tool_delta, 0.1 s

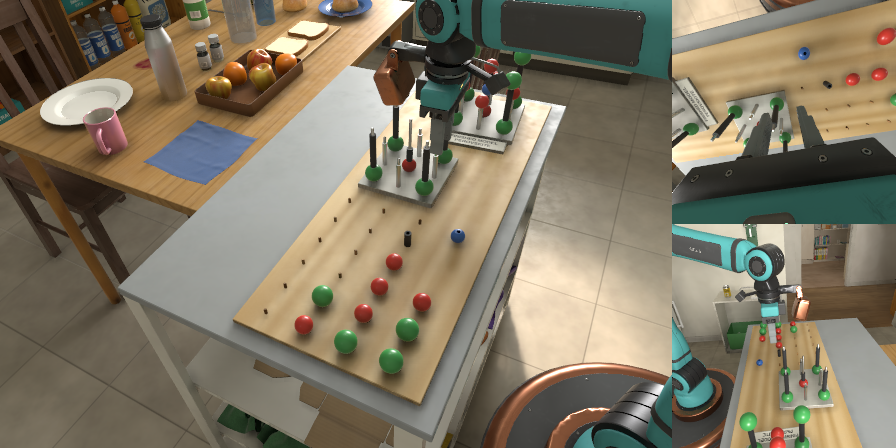R 143 514 726, 0 100 1, -45 0 -89, 36. Camera 689, -5 69 72, 100 7 0

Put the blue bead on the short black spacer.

R544541535500500502500
